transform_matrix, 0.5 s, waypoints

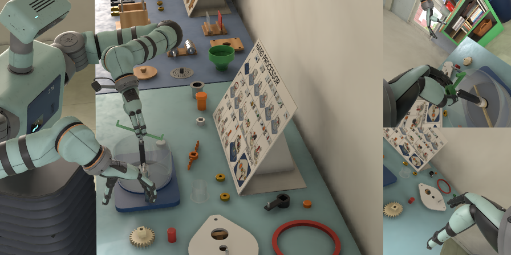R 541 -349 230, 0 0 -100, 91 42 0, 81, tips 13 -10 103, 18 89 104, 3 89 105. L 423 -10 170, 19 -6 -98, -63 76 -17, 22, tips 12 -21 104, 20 -55 105, 5 -56 106. Base. Camera 1019 -1280 1082, -28 79 -55, 95 31 -4
right matrix: -0.419 0.908 -0.002 0.541 0.908 0.419 -0.002 -0.349 -0.001 -0.003 -1.000 0.230; gripper: 0.081; thumb: 0.013 -0.010 0.103; index: 0.018 0.089 0.104; middle: 0.003 0.089 0.105
left matrix: -0.754 -0.629 0.190 0.423 -0.648 0.759 -0.058 -0.010 -0.107 -0.167 -0.980 0.170; gripper: 0.022; thumb: 0.012 -0.021 0.104; index: 0.020 -0.055 0.105; middle: 0.005 -0.056 0.106
base: 0.000 0.000 0.000

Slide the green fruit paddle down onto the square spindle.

right matrix: -0.419 0.908 -0.002 0.541 0.908 0.419 -0.003 -0.348 -0.001 -0.003 -1.000 0.230
left matrix: -0.832 -0.524 0.183 0.422 -0.545 0.834 -0.084 -0.014 -0.109 -0.169 -0.980 0.151; gripper: 0.007; thumb: 0.013 -0.030 0.103; index: 0.019 -0.052 0.104; middle: 0.005 -0.051 0.104
